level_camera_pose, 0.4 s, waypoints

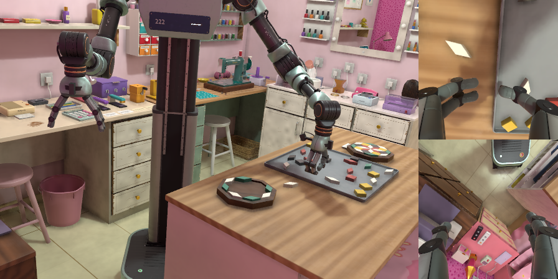R -365 387 1149, 0 100 0, 100 0 5, 126, tips 0 -75 146, 12 74 147, -12 74 147. L 437 568 1351, 0 100 0, 67 1 75, 30, tips 0 25 130, 12 -23 131, -12 -23 131. Base. Camera 629, 3 33 94, 100 -8 0
R409597537500600500600500505126t500500500i500500500m500500500 L609642588500600500567501575030t500500500i500500500m500500500 B500500500

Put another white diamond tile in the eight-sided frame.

L631642600500600500567500574031t500501500
